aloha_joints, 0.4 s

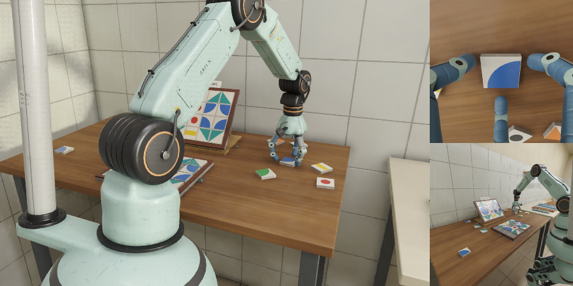R joints 18 35 88 4 47 -69, 512 -175 23, 1 0 -100, 66 75 1, 67, tips 0 -42 147, 36 21 147, -36 20 147. Torso joints 237. Base. Camera -494 -351 471, 85 38 -37, 40 -92 -1
[0.318, 0.618, 1.539, 0.073, 0.813, -1.211, 0.47, 0.000, -0.042, 0.147, 0.036, 0.021, 0.147, -0.036, 0.020, 0.147, 0.237, 0.000, 0.000, 0.000]

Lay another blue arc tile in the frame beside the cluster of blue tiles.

[0.317, 0.640, 1.538, 0.074, 0.792, -1.212, 0.47, 0.000, -0.041, 0.146, 0.036, 0.021, 0.147, -0.036, 0.020, 0.147, 0.237, 0.000, 0.000, 0.000]
